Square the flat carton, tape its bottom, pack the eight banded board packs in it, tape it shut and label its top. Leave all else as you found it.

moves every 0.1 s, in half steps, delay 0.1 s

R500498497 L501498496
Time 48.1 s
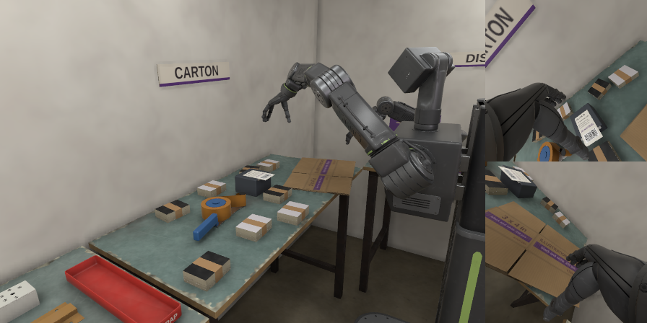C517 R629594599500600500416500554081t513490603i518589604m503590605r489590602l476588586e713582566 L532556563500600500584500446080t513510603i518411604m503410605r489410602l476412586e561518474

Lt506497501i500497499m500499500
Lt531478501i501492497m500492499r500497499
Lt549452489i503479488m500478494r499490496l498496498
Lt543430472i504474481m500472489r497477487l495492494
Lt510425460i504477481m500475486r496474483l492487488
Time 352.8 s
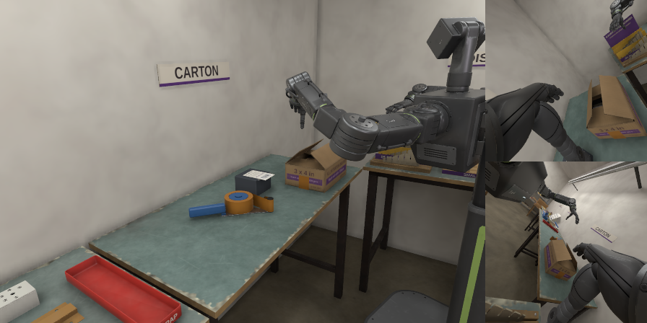C517 R688574627463591480421458456081t513469589i517610590m503611591r489611588l474605570e769547594 L551550534506594534483534408080t512519599i518403600m503403601r490402597l476405580e565545434

hold
hold
R503498497
R503498497t506503505i502494506m500495507r499495506l497493508
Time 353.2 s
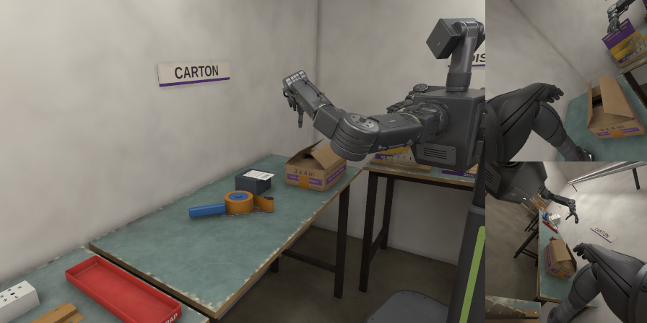C517 R688574628463591480421458456081t513469589i517610590m503611591r489611588l474605570e769547594 L550550534506594533482534408080t512519599i518403600m503403601r490402597l476405580e565545434

Rt507503505i501493506m500490507r499487508l499492509
Rt508503505i501484509m500486507r499484508l499493508
Rt511502502i501484508m499486506r498483507l500489509
Rt513501500i503484507m498485504r496483505l496486510
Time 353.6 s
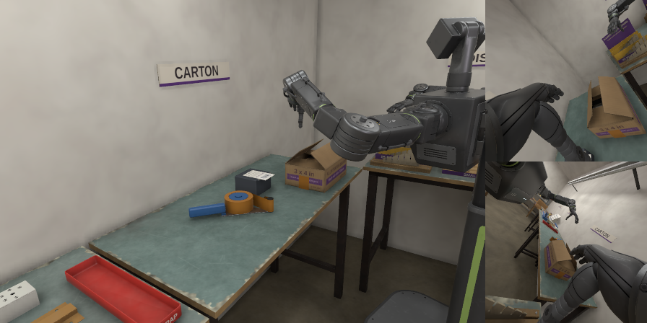C517 R688574628463591480421458456081t523472595i519596600m503597599r488595597l473596580e769547594 L550550533506594533482534408080t512519599i518403600m503403601r490402597l476405580e565545434

Rt517500498i503483505m499483503r497483504l495485509
Rt517500496i502482503m500483501r499483502l496484507
Rt517500494i500482502m501483500r502483500l498484506
Rt518498491i498483500m501484498r502483499l501485504
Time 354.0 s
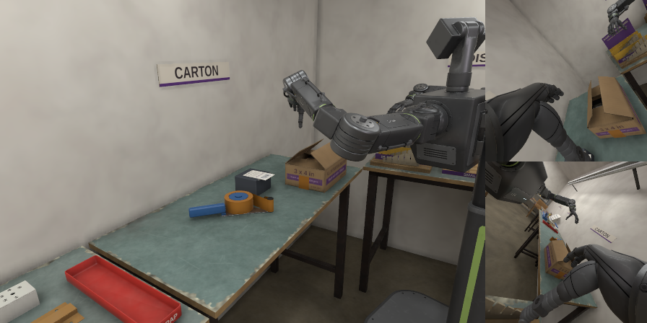C517 R688574628463591480421458456081t544475592i522574605m502577602r486573601l467576591e769547594 L550550533506594533482534408080t512519599i518403600m503403601r490402597l476405580e565545434

Rt516500492i498483499m501484497r502484498l504485502
Rt514501493i498483498m501485496r502484496l506486501
Rt515502490i498484496m501485495r502485495l506486500
Rt515502488i498484494m501486493r502486494l506486498
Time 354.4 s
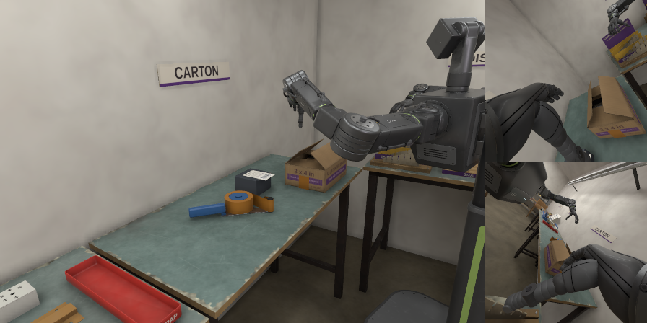C517 R688574628463591480421458456064t564479584i519553603m504557598r488553597l473558593e769547594 L550550533506594533482534408080t512519599i518403600m503403601r490402597l476405580e565545434

Rt514501487i498485493m500487492r502487493l506487497
Rt511502490i499486492m500488493r502488492l505488496
Rt509503492i499487491m500490495r502489492l504491496 B502502504
Rt510504490i499489491m501491495r501490493l503494496 B505504511
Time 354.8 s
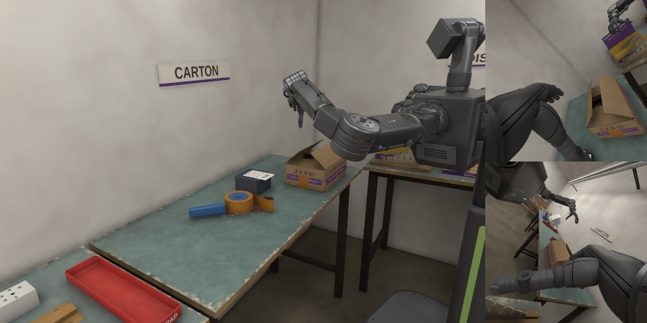C517 R688574628463591480421458455044t580481570i517535593m504541589r491537588l480542589e768547594 L550550533506594533482534408080t512519599i518403600m503403601r490402597l476405580e565545434

Rt511505487i499492492m500491495r501491494l502496497 B509507519
Rt510504485i500495493m500491494l501497497 L497502497501500499500 B513511527
Rt509503483i500498494m500493494 B516514534
Rt506503486i500499495m500496496 L496502496 B519517541
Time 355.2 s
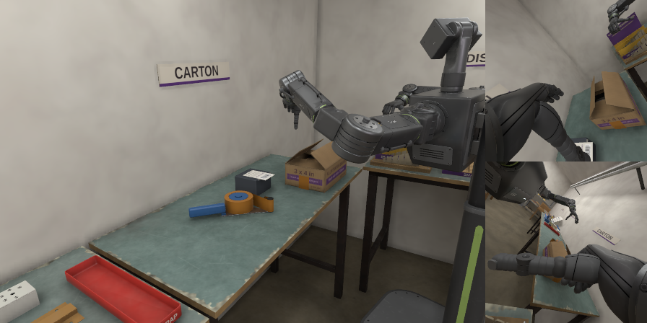C517 R671574630465591477425458449028t593488555i516527583m504531582r492528582l481537585e754547602 L541550524504594534489534407080t512519599i518403600m503403601r490402597l476405580e564545426

B522520548
B525523554
Ri500500499l501501500 B527525560
B529527565
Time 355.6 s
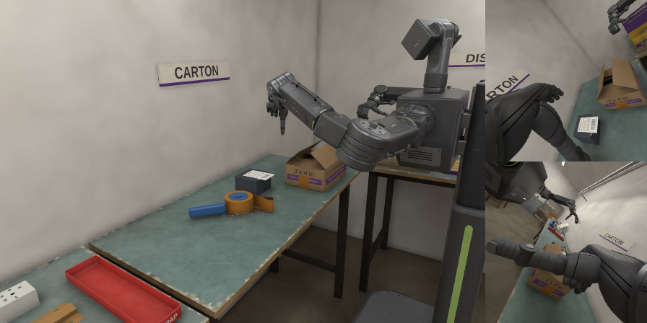C517 R636574628469591471434458438024t596491546i516526580m504529580r492528582l481537585e722547614 L524550503498594534505534406080t512519599i518403600m503403601r490402597l476405580e562545410

B531529569
Rl502500500 B533531573
B535533577
B536534580
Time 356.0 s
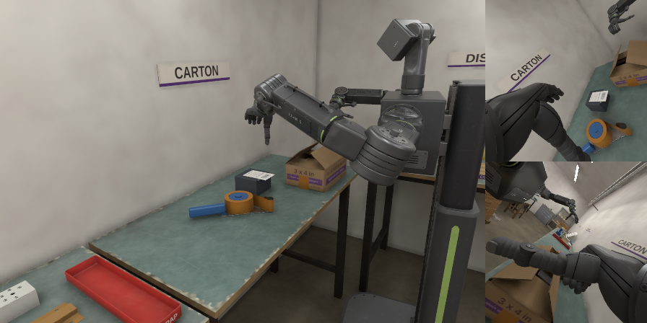C517 R589574617476591465449458425024t596491546i516526580m504529580r492528582l481538585e676547622 L507550470491594533525534410080t512519599i518403600m503403601r490402597l476405580e565545388

B536535582
B536535582
B537535583
B537535582
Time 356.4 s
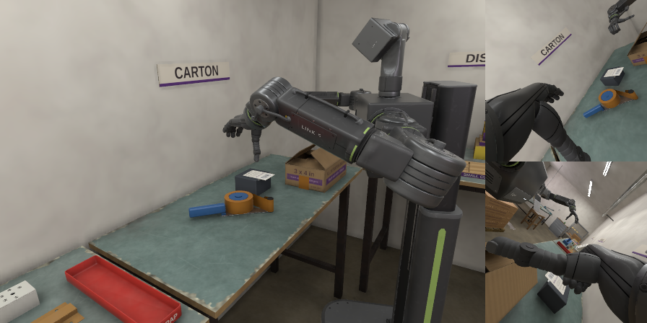C517 R540574592486591460470458415024t596491546i516526580m504529580r492528582l481538585e623547619 L497550430483594530547534419080t512519599i518403600m503403601r490402597l476405580e574545364

B536535581
B535534579
B534533577
B533531573
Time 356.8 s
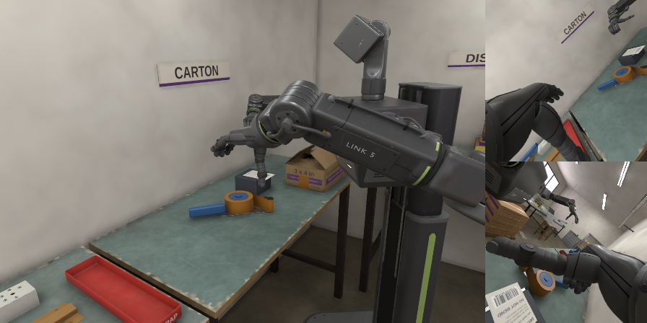C517 R499574557496591458491458410024t596491546i516526580m504529580r492528582l481538585e574547603 L498550389476594525565534432080t512519599i518403600m503403601r490402597l476405580e588545344

B531529569
B529527565
B527525560
B524522553
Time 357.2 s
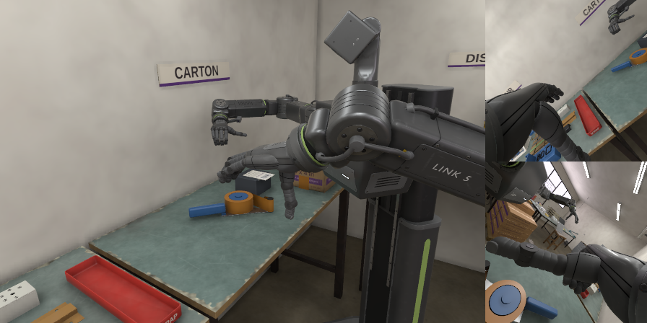C517 R474574521504591458509458410024t596491546i516526580m504529580r492528582l481538585e538547582 L505550357472594520577535447080t512519599i518403600m503403601r490402597l476405580e603545331

B521519547
B519516540
B516514533
B512511526
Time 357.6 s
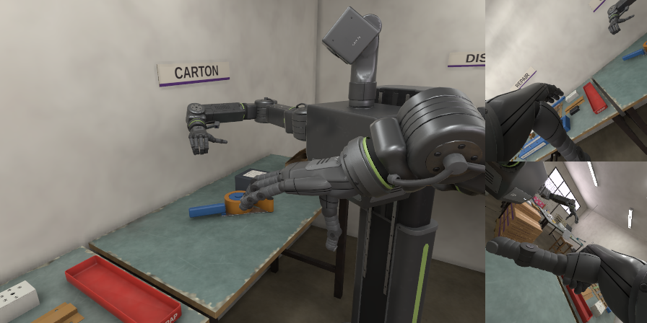C517 R462574496509591459520458412024t596491546i516526580m504529580r492528582l481538585e517547564 L513550337469594516583535457080t512519599i518403600m503403601r490402597l476405580e614545324

B508507518
B505504510
hold
hold
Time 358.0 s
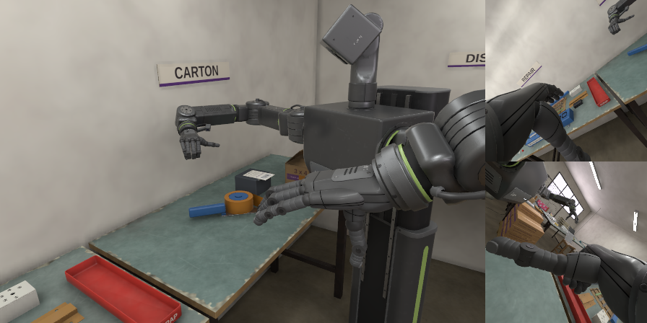C517 R459574489511591459524458412024t596491546i516526580m504529580r492528582l481538585e512547559 L516550332469594515585535460080t512519599i518403600m503403601r490402597l476405580e617545322

hold
hold
hold
R500546503
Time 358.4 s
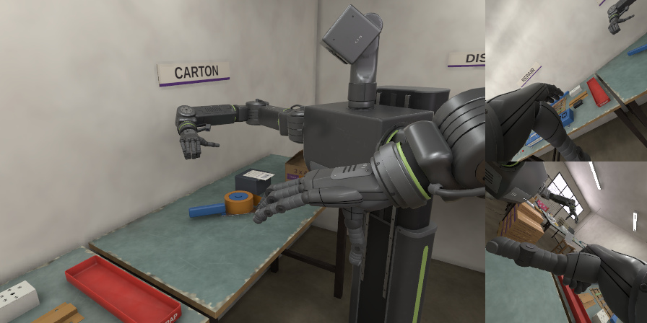C517 R459574489511591459524458412024t596491546i516526580m504529580r492528582l481538585e512547559 L516550332469594515585534460080t512519599i518403600m503403601r490402597l476405580e617545322

R500592508
R500628511500502500500
R499638513
R500636511
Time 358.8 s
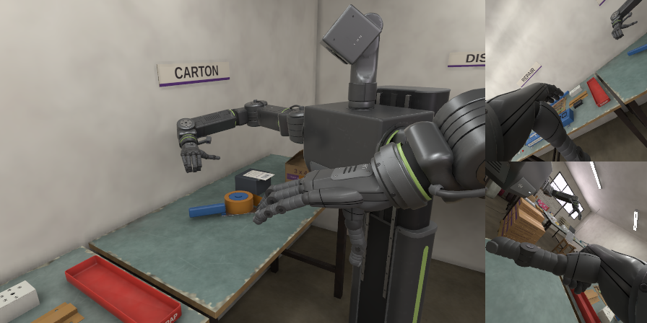C517 R458591491511590459523457413024t596491546i516526580m504529580r492528582l481538585e511548559 L516550332469594515585534460080t512519599i518403600m503403601r490402597l476405580e617545322

R502630510
R502618507501502501500
R501606504
R501598501
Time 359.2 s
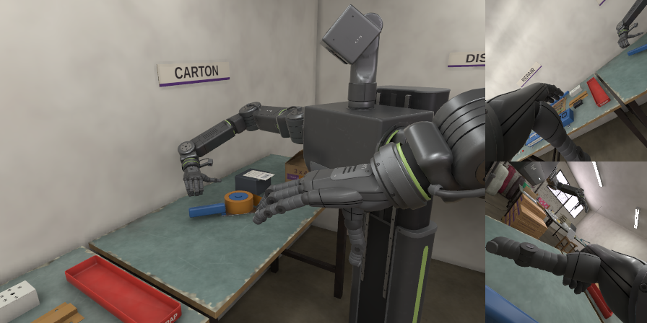C517 R458611492510590458523457412024t596491546i516526580m504529580r492528582l481538585e506551556 L516550332469594515585534460080t512519599i518403600m503403601r490402597l476405580e617545322

R503588500
R501562501
hold
hold
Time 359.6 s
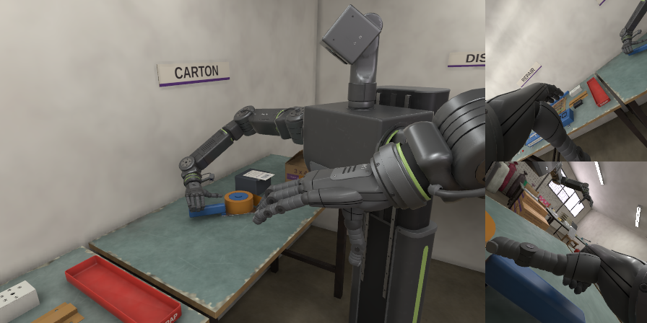C517 R458623492510590459522457412024t596491546i516526580m504529580r492528582l481538585e502554554 L516550332469594515585534460080t512519599i518403600m503403601r490402597l476405580e617545322

hold
R503498500
hold
R501508501
R501528501500498500500
